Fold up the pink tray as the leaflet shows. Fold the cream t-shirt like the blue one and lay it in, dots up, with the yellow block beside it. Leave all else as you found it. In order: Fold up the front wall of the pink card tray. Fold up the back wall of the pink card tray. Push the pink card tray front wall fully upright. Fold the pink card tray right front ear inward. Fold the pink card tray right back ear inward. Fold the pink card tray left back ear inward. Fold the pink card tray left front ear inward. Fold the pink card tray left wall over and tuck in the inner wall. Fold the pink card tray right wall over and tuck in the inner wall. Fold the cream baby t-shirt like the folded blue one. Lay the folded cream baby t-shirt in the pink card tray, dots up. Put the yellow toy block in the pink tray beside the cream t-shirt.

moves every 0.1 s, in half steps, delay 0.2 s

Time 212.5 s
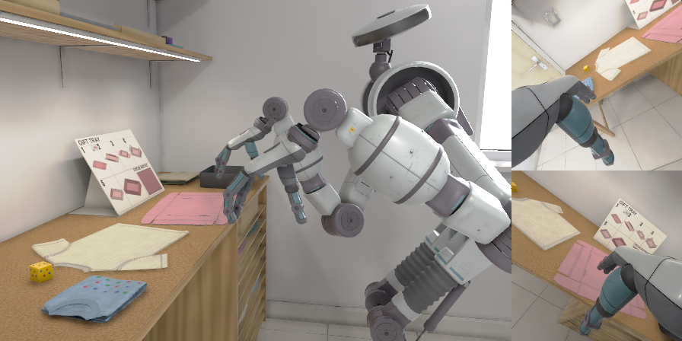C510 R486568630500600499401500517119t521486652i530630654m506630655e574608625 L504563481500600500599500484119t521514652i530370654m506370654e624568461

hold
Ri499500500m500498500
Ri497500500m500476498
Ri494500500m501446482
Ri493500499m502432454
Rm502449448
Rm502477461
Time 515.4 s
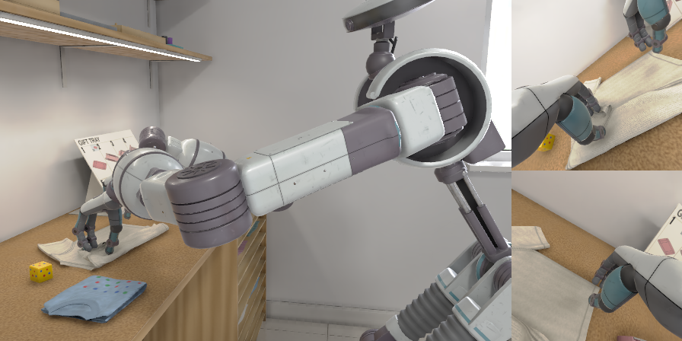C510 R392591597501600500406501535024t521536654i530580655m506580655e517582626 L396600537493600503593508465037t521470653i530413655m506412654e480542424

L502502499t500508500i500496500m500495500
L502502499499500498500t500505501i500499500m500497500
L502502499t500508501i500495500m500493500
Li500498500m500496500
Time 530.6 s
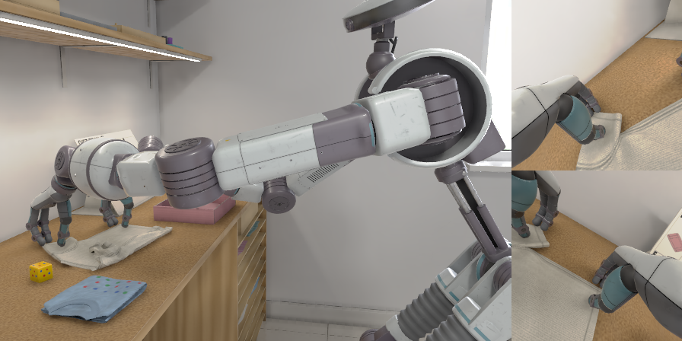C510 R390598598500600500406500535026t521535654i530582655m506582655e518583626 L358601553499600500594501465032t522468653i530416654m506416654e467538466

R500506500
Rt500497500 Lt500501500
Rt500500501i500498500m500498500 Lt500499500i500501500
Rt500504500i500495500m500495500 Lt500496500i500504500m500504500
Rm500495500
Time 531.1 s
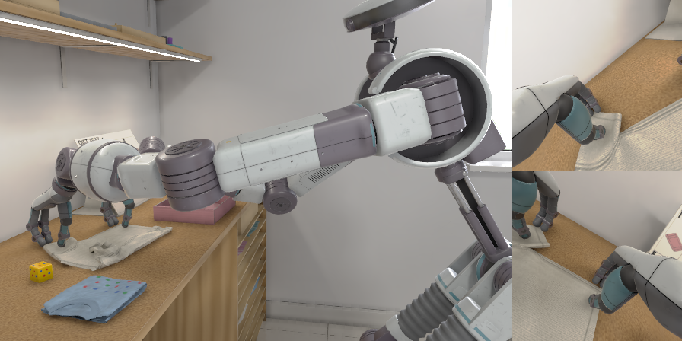C510 R390598598498600500406498535026t521535653i530582655m506582655e519584626 L358601553498600501594502465032t521468653i530416654m506416654e467538465

Rt500505500i500495500m500494500 Li500505500
Rt500505500i500495500m500494500 Lt500496500i500505500m500504500
Rt500505500i500495500m500494500 Lt500496500i500505500
Rt500507500i500495500m500494500 Lt500495500i500505500m500504501
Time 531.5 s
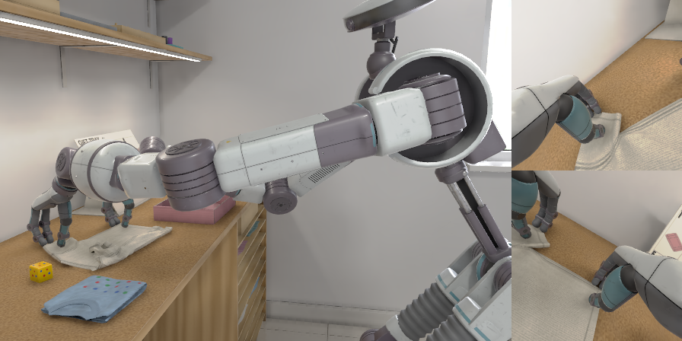C510 R390598598498600500406498535017t521538654i530576655m506575655e519584626 L358601553498600501594502465025t521466653i530421655m506420654e467539465

Rt500502500i500495500m500494500 Lt500494500i500505500m500504501
Rt500501499i500495500m500494500 Lt500494500i500505500m500504500
Ri500494500m500494500 Lt500493500i500505500m500506500
Ri500494500m500494500 Lt500495500i500505500m500506500
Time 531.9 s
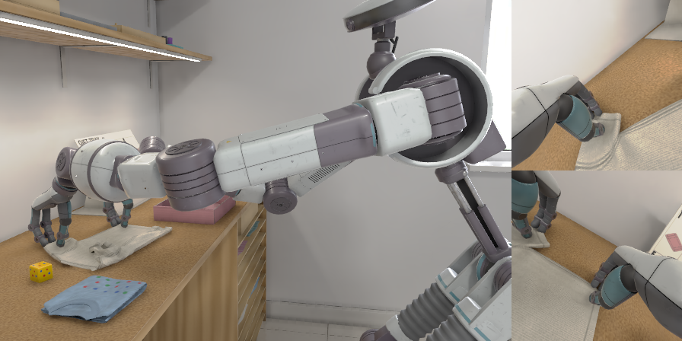C510 R390598598498600500406498535009t521540654i530570655m506569655e519584626 L358601553499600501594502465018t521463654i530427655m506424655e467538465

Ri500494500m500494500 Lt500498499i500505500
Rt500502500i500495499m500499499 Li500506500m500506500
Rt501509498i500495498m500498498 Li500506500m500506500
Rt502517496i499492496m500496497 Li500506499m500506499
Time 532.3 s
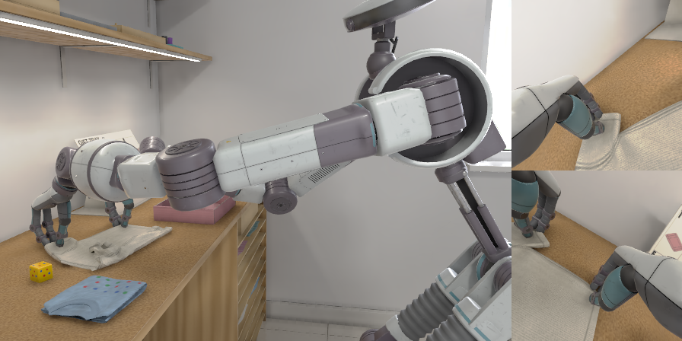C510 R390598598498600500406498535003t521539653i530563655m506561655e519584626 L358601553499600501594502465010t521462654i530433655m506431655e467538465

Rt502521494i499491496m500494497 Li500505499m500506500
Lt501494499m500501499
Ri500490496 Lt501487497i500506498m500502498
Lt502481495i499511496m500504497
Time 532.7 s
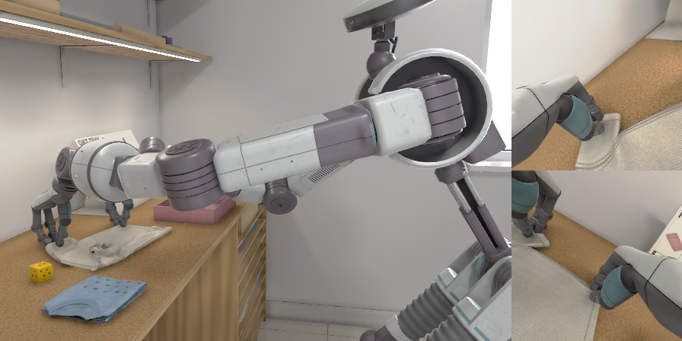C510 R390598598498600500406498535000t521544653i529561654m505560653e519584626 L358601553498600501594502465003t521461653i530439655m506437655e467539465

Rm501496498 Lt502481494i499511495m500505497
hold
Li499512495m500502499
Lt502483495
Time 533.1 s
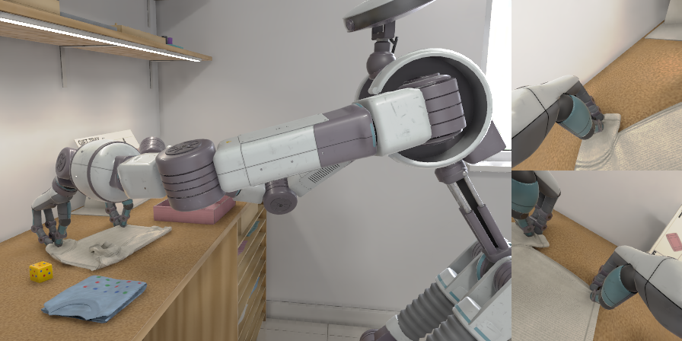C510 R390598598498600500406498535000t521544653i530561654m506560653e519584626 L358601553498600501594502465000t521457653i530439654m506441652e467539465

hold
hold
Lm500502500
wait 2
R500496500501500502500 L503492497t502482494
R501490502t503521493i499487495m501494498 L506482495500500503500t503478492i500516493m501503498e499488480
R503486500503500503500t503522492i499487494m501494497 L509474495501500504500t503477492i500517493m501504498e498484473
R506484498i499486494 L512470495
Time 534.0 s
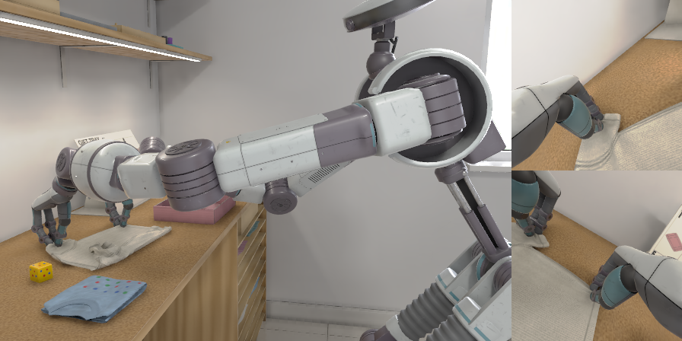C510 R390598598498600500406498535000t521545653i530561654m506560653e519584626 L358600553498600501594502465000t521456653i529438655m506441652e467538463

R507486496501500504500t503523492m500493497 L515470496503500503500
R507484496501500504500 L515468496t503478492i493512495m500505498
R510486497503500503500 L519468492503500503500
R510486497503500503500i497486494 L521468491
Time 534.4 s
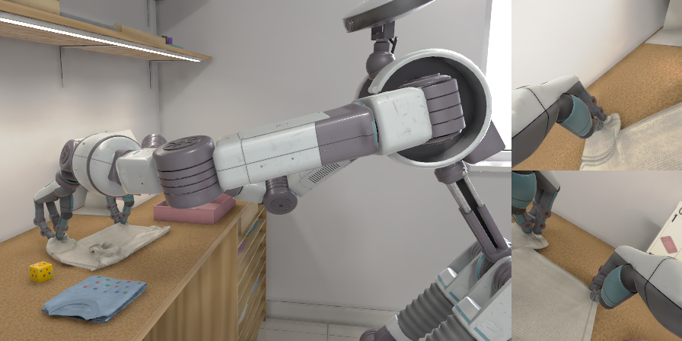C510 R391595597495600501406495535000t521546653i532560654m506559654e520585627 L361594552495600502593505465000t521454652i536444653m507440653e467536458

R507490496 L516480494501500502500i498514493
Lt506478492
Ri499485494
hold
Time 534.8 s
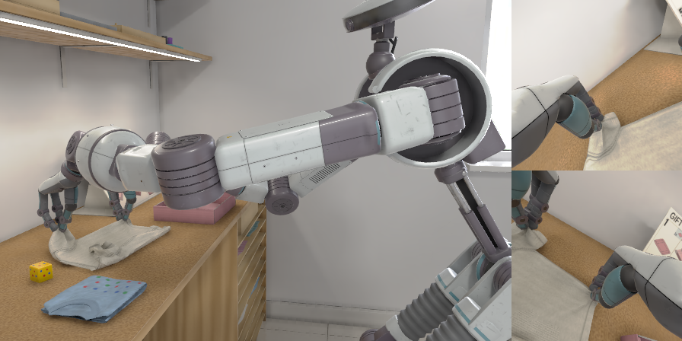C510 R393592597493600503407493535000t521546653i529561654m505559654e521585628 L364589551493600503593507465000t517455652i529441654m506439654e468535453

hold
R500500500t503523491i500485493
hold
hold
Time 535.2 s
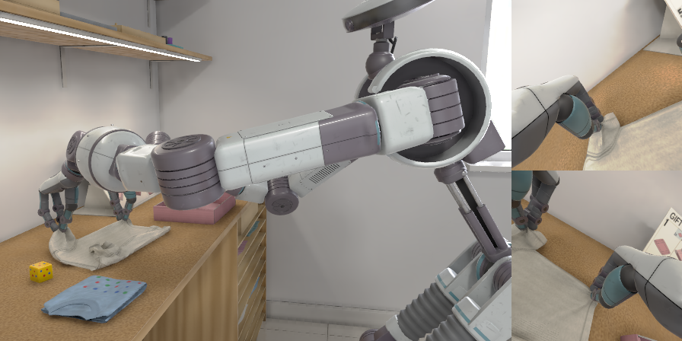C510 R393592597494600503407493535000t521546653i529560654m505559654e521585628 L364589551494600503593507465000t516456652i528443653m506439654e468535453

L500500500
Rt504523492
hold
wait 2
R506494498500500503500 L513488494501510504500
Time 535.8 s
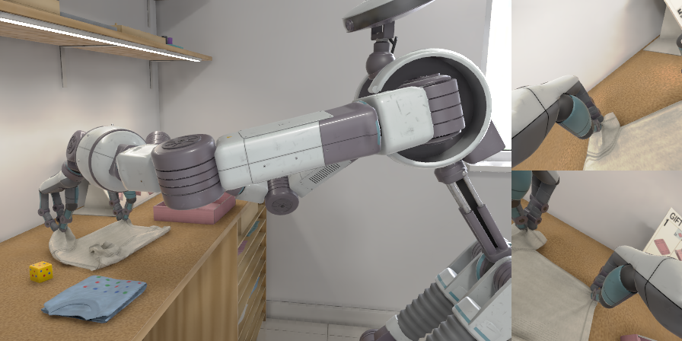C510 R393592597494600503407493535000t520546653i528561654m505559654e521585627 L364589551494600503593507465000t516456652i528443653m506439654e468535453

R513488494501500504500 L527474488502520506500
R519484492502500506500 L537468482502524506500
R521486491502500506500 L543472483504524505500e515490439
R522492492502500506500 L544480482503526503500t508476492m500507496
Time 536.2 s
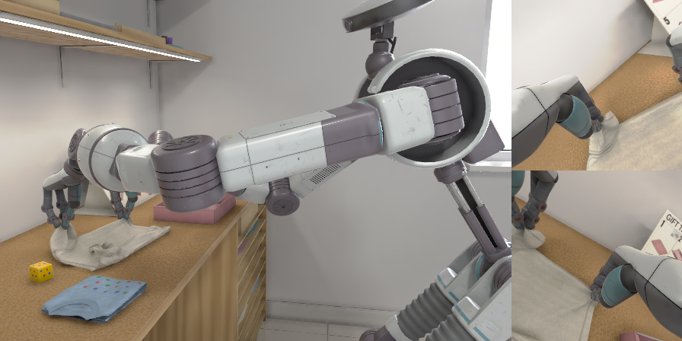C510 R394591596491600503407491535000t520547653i528561654m505559654e522586628 L367586550491599504590510457000t516456652i528444652m506439654e469534448

R522494492 L546486480503526503500
R521498491503500503500 L547496482504526502500
R521502491502500506500 L548504479503524500500
R522506489502498506500 L543510480503524500500
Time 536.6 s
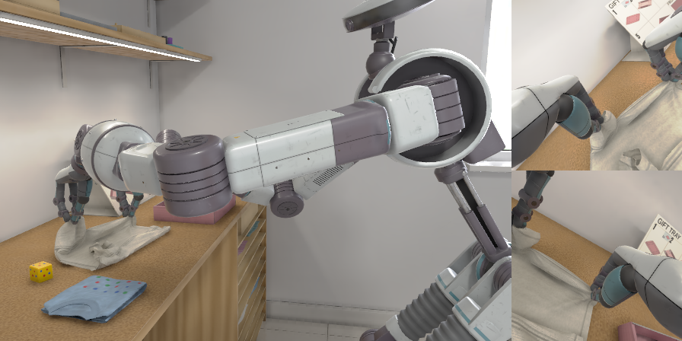C510 R399589594487599505407486535000t520547653i528561654m505559654e526589630 L378582546488599508579515440000t514456652i528447651m505440654e473534433

R522508492502498506500 L543516483504524502500
R519510495503500503500 L539522484504516502500
R515510493503500503500 L533524486504506502500
R509508495 L519516492
